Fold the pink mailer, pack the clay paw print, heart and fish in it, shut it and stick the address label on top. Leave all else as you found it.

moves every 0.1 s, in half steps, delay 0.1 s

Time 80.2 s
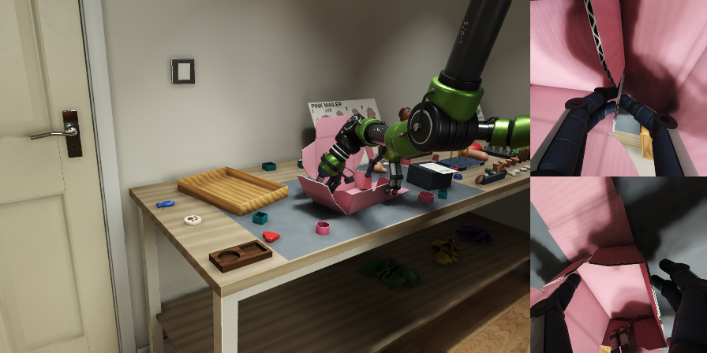C519 R600609549483598509540515410105t500435646i512563646m488551645e686543479 L550613532491591541416515448000t500508644i512495647m488493646e591540437

Rm500496502
Rm500493503
Rm500491503
Rm500491503
Rm500493501
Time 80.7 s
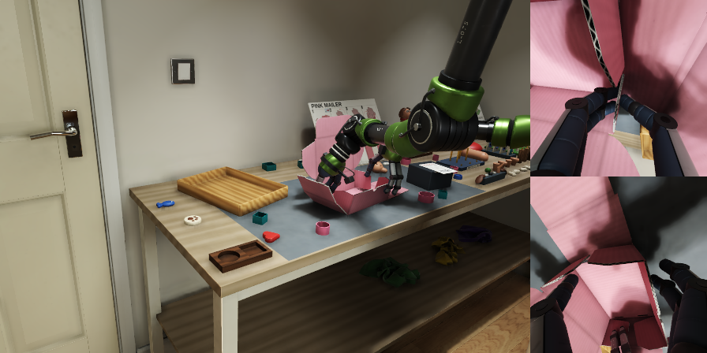C519 R600609549483598509540515410105t500433646i512563646m488549648e686543479 L550613532491591541416515447000t500508644i512495647m488493646e591540437

Rm500497499
Rm500504497
Rm500507496
Rm500506496
Rm500505499
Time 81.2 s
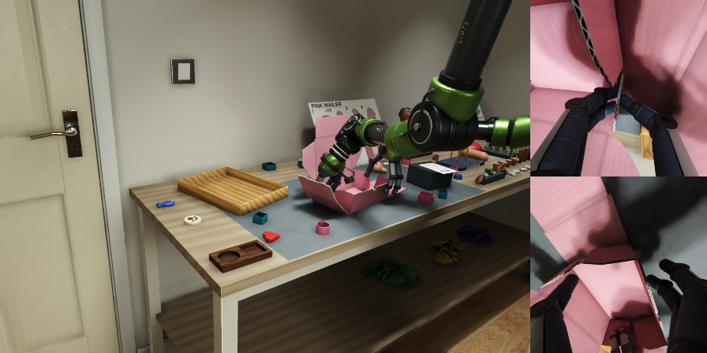C519 R600609549483598509540515410105t500433646i512563646m488547647e686543479 L550613532491591541416515447000t500508644i512495647m488493646e591540437

Rm500501501
Rm500499502
hold
hold
R503488497t500496500i500506501m500519500 L501502498502502501500
R503478497t500492500i500506502m500525500 L503504497505502505500
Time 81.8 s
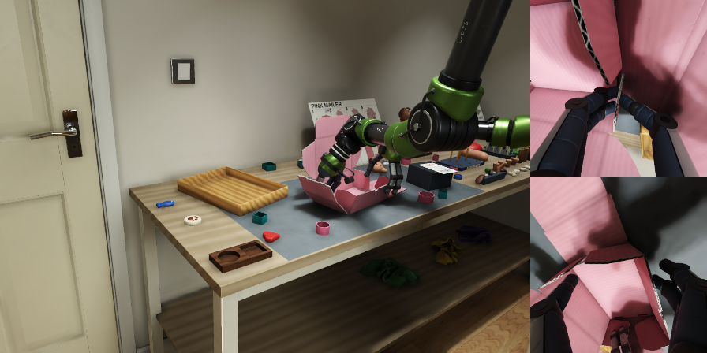C519 R600609549483598509540515410106t500433646i512563646m488551646e686543479 L550613532491591541416515447000t500508644i512495647m488493646e591540437

R505468495i500507501m500519500 L505506495508500506500
R503464497500498500500i500506500m500509499 L507506494508500508500
R494452518500490500500 L505506495508500508500
R485446537500482500500 L505508495508500506500
R485454537500484500500 L505506495505500505500
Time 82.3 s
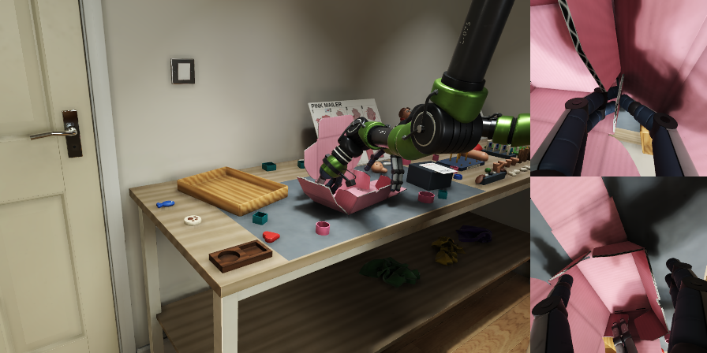C519 R600603549483598509541515410126t500425646i512574647m488574647e687543478 L551614532488588545416514448000t500508644i512495647m488493646e592541434

R492472523
hold
hold
hold
hold
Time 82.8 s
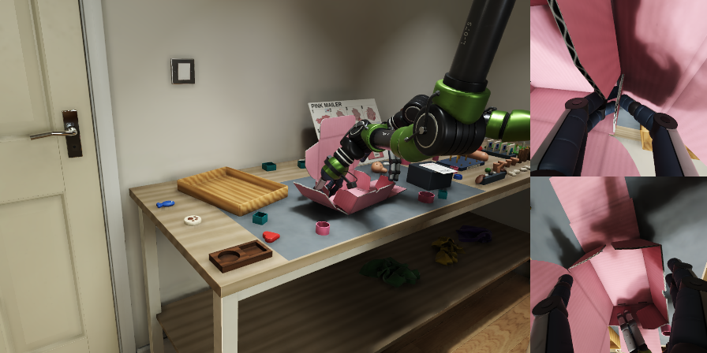C519 R598598554482598507547515413126t500425646i512574647m488574647e684542480 L551614531486587547415514449000t500508644i512495647m488493646e592541433

Ri500505498m500507497
Rm500509496
Rm500508496
hold
hold
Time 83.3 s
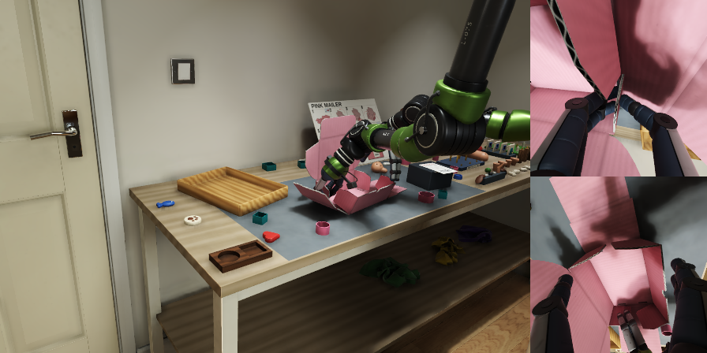C519 R598598554482598507547515413126t500425646i512579645m488582643e684542480 L551614531486587547415514449000t500508644i512495647m488493646e592541433

hold
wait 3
R502514499
R502528501
R505540503
R505542503
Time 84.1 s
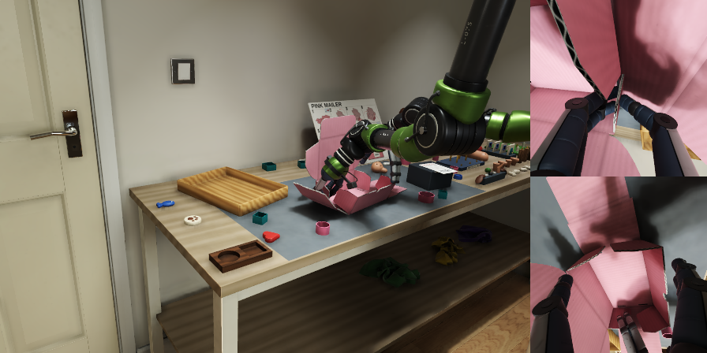C519 R598600554482598507547515413126t500425646i512579645m488583642e684542481 L551614531486587547415514449000t500508644i512495647m488493646e592541433

R504538501
R502532499
R502526499
R501522498
R501516498
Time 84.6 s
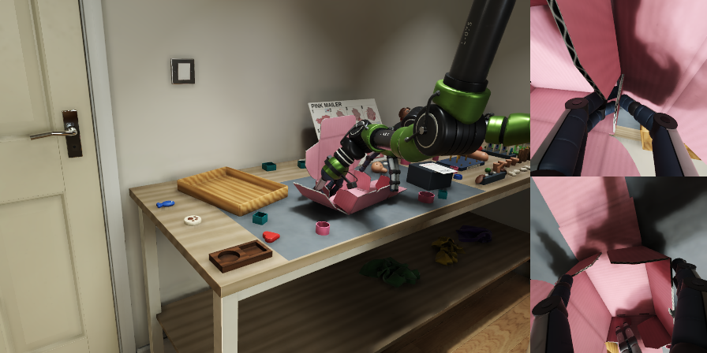C519 R599607555482598508547515413126t500425645i512579645m488583642e683542481 L551614531486587547415514449000t500508644i512495647m488493646e592541433

hold
Rt500502501
Rt500504502
Rt500506502
Rt500508503
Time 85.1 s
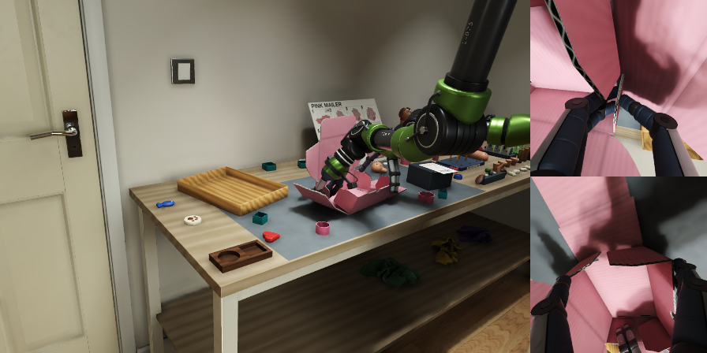C519 R599608555481598509547517413126t500423645i512579645m488583642e684542481 L551614531486587547415514449000t500508644i512495647m488493646e592541433

Rt500503501i500494502m500494503
Rt500499500i500495501m500492503
Rt500501500i500491503m500489504
Rt500503502i500488504m500486505
Rt500506503i500489503m500482506
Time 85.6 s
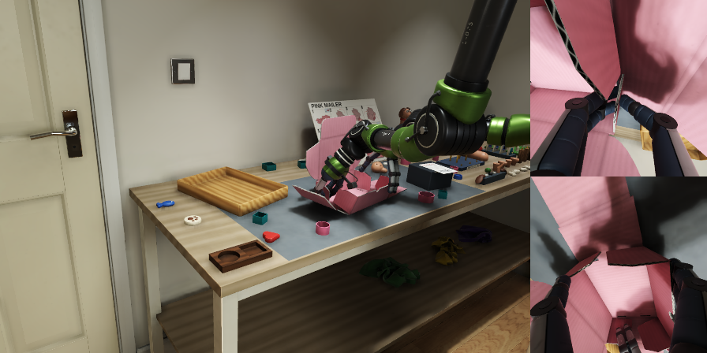C519 R599608555481598509547517414126t500423644i512572647m488576645e684542481 L551614531486587547415514449000t500508644i512495647m488493646e592541433

Rt500508504m500482505
Rt500509504i500495500m500483504
Rt500510504i500495500m500489502
Ri500495500m500493501
hold
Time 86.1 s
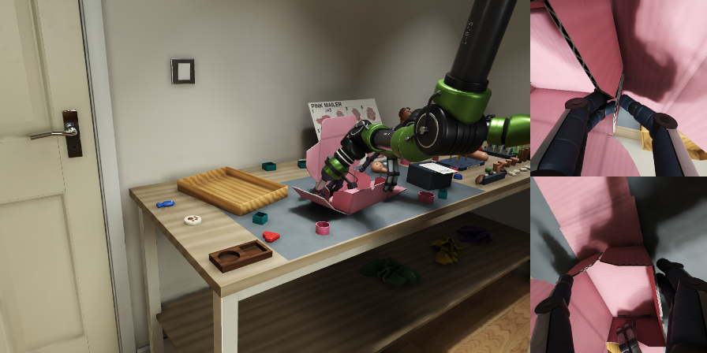C519 R599608555481598510547518414116t500426646i512560649m488558651e684542481 L551614531486587547415514449000t500508644i512495647m488493646e592541433

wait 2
Lt500486494i500518490m500513494
Lt500495498i500506497m500505498
Lt500501500i500499500m500499500
Lt500502500i500498500m500498500
Lt500503500i500497500m500497500
Lt500504500i500496500m500496500
Lt500513500i500486499m500488500
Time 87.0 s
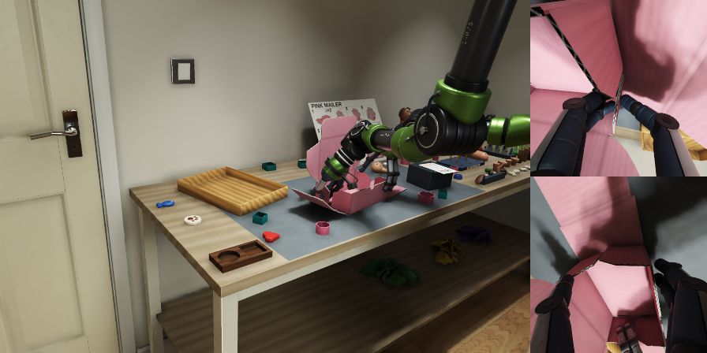C519 R599608555481598510547518414114t500426646i512558649m488557650e684542481 L551615531486587547415514449002t500510645i512492647m488491646e592541433

Lt500514500i500484499m500486500
Li500487500
hold
hold
hold
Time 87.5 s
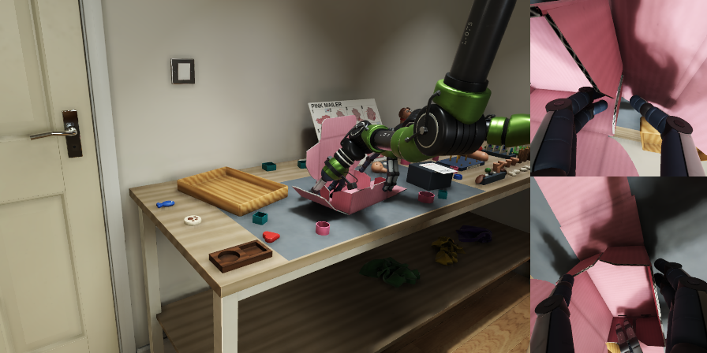C519 R599608555481598510547518414114t500426646i512558649m488557650e684542481 L551615531486587547415514449031t500525645i512476647m488477646e592541433

Lt500500501
L501494498
L503488495
L504484493
L506478492
L507456494
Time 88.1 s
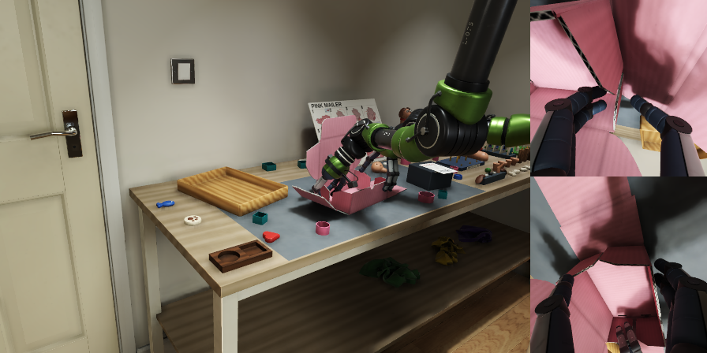C519 R599608555481598510547518414114t500426646i512558649m488557650e684542481 L552613531486587547415514449033t500525646i512475647m488476646e592541432

L505432495
L505414497
L499404496498498499500
L472392497487482491500
L445386496477466481500
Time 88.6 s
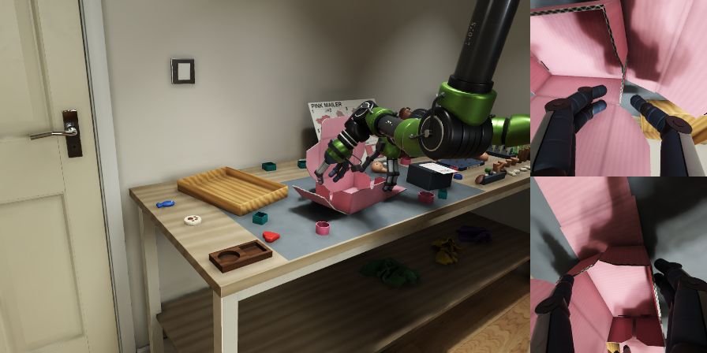C519 R599608555481598510547518414114t500426646i512558649m488557651e684542481 L552598530486587546416514448033t500525646i512475647m488476646e593542429

L433408495481468476500
L436442492493480473500
L443472488505492472500
L447484481513498472500
L449490449513502472500
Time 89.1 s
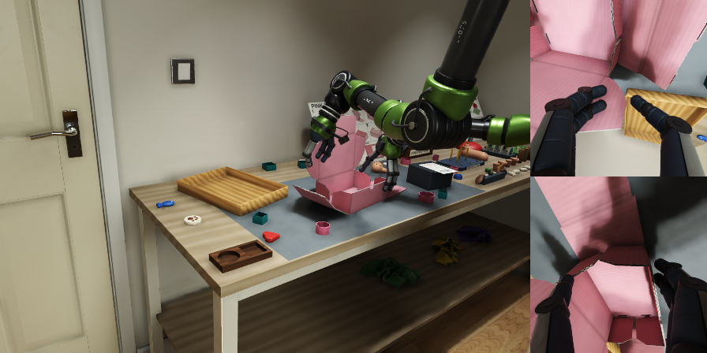C519 R599608555480598510547518414114t500426646i512558649m488557650e684542480 L540585528495592539428523435033t500525646i512475647m488476646e588539438

L453496415511504472500
L456498386507506471500
L460500378506506474500
L472498408503504481500
hold
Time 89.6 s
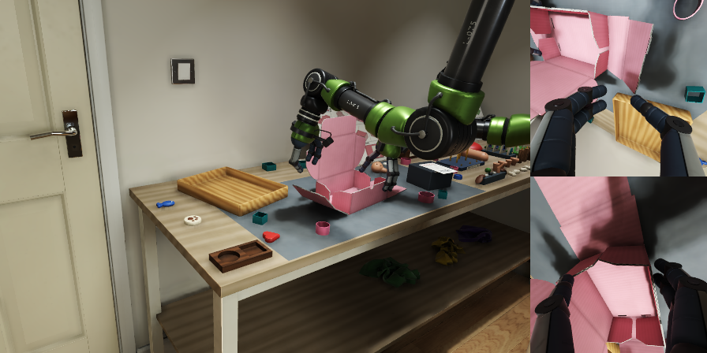C519 R599608555481598510547518414114t500426646i512558649m488556651e684542480 L531584510513589544432541439033t500525646i512475647m488476646e586541429

hold
L501500496500500500500
hold
hold
hold
